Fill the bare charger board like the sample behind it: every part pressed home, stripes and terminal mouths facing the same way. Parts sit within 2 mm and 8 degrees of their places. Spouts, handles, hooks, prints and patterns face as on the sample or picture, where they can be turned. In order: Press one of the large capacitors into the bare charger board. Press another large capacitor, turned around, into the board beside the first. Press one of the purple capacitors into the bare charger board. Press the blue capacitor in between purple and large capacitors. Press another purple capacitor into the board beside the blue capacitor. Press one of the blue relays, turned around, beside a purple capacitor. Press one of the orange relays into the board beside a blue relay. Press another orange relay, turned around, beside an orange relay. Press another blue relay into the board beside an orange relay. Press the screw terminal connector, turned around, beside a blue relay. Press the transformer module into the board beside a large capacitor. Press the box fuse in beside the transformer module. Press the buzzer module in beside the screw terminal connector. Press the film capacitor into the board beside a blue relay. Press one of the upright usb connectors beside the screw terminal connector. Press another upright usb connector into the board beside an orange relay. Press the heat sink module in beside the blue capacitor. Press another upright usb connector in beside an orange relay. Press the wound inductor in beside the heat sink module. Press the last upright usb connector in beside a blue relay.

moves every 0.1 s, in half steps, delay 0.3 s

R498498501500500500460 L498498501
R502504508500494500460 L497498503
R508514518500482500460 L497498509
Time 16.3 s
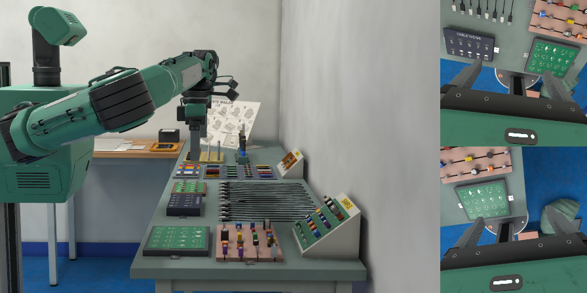C508 R482560603499600501502501400110e451519515 L485558686499600500502500400110e455515773

R517528534500468500460 L498500520
R525540547500456500462 L499500532
R532550555499448498500 L500498540
R532556557499444498500 L498498547
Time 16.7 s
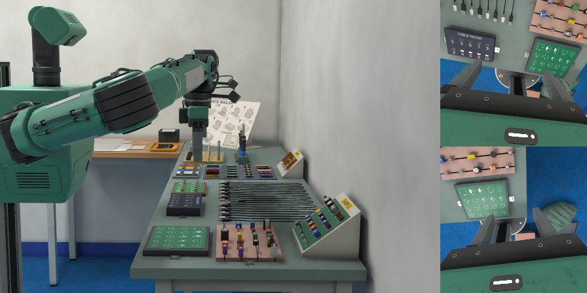C508 R484563607499600501515501401047e455521519 L485558688499600500503500400110e453515775

R532560557500442500500e547532550 L497498551
R530562556500442500500e543532549 L498498555
R529566552502442499500e538536547 L499498557
R528570548502440499500e533538544 L499498557
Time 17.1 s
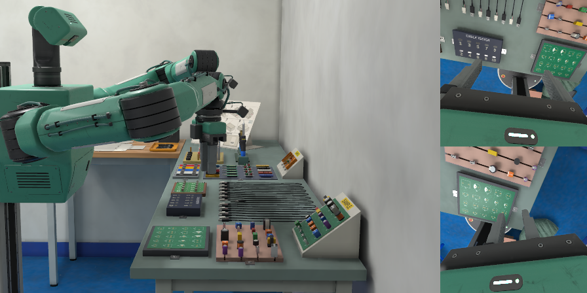C508 R492576619499600500554501416030e465527529 L485558698499600500503500400110e448518782

R524572543502442499500 L498498553e467512529
R522574537500442500500 L497498551e467506527
R518576530500442500500 L498498547e472508524
R511574522502446499500 L497500539
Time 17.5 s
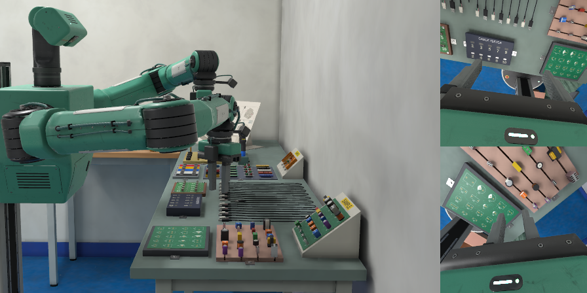C508 R498591630498600501585502447030e473535539 L485558711499600500502500400110e440521789

R506562513502456499500 L498498528
R501544504501470497500 L499498517
R499524498499482498500 L499498509
R499510498
